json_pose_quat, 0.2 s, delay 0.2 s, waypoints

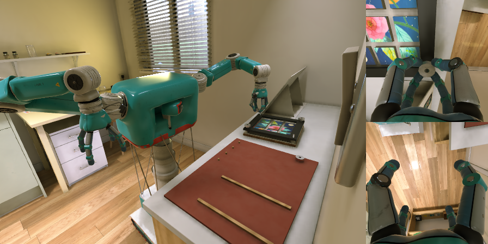R 273 -404 192, 0 0 -100, 65 -76 0, 120, tips 0 -67 123, 66 0 123, 0 66 123, -66 0 124. L 371 442 92, 1 0 -100, -61 -79 0, 25, tips 0 20 122, 20 0 122, 0 -18 122, -18 0 122. Base. Camera 823 -555 472, -69 62 -38, 69 72 -8
{"right": {"position": [0.273, -0.404, 0.192], "rotation": [0.002, -0.938, -0.347, 0.001], "gripper": 0.120, "thumb": [0.000, -0.067, 0.123], "index": [0.066, 0.000, 0.123], "middle": [0.000, 0.066, 0.123], "ring": [-0.066, 0.000, 0.124]}, "left": {"position": [0.371, 0.442, 0.092], "rotation": [0.001, 0.947, -0.321, 0.004], "gripper": 0.025, "thumb": [0.000, 0.020, 0.122], "index": [0.020, 0.000, 0.122], "middle": [0.000, -0.018, 0.122], "ring": [-0.018, 0.000, 0.122]}, "base": [0.000, 0.000, 0.000]}

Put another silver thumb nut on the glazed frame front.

{"right": {"gripper": 0.121, "index": [0.067, 0.000, 0.123], "ring": [-0.066, 0.000, 0.123]}, "left": {"position": [0.366, 0.490, 0.081], "rotation": [-0.001, 0.947, -0.321, 0.003], "gripper": 0.010, "thumb": [0.000, 0.010, 0.117], "index": [0.005, 0.000, 0.115], "middle": [0.001, -0.005, 0.116], "ring": [-0.005, 0.000, 0.116]}}
